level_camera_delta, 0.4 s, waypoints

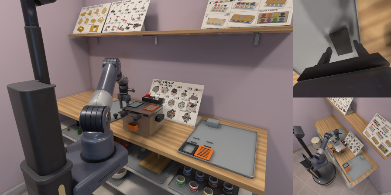R -179 518 1304, 0 100 0, 73 -1 -69, 72. Base. Camera 563, 0 31 95, 100 0 0

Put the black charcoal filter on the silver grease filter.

R500520500500500500500 B500500500
